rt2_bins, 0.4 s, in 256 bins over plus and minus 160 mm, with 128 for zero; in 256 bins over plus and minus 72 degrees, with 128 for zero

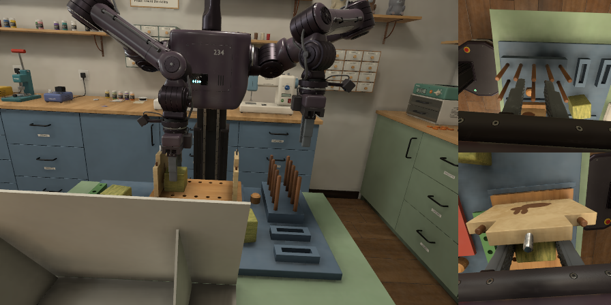R 440 -60 95, 0 0 -100, -100 0 0, 55. L 461 284 214, 0 0 -100, 100 -6 0, 28. Base. Camera 1146 89 409, -94 0 -33, -2 100 5

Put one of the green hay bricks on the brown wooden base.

0 128 128 128 128 128 128 97 128 128 128 128 128 128 191 128 128 128
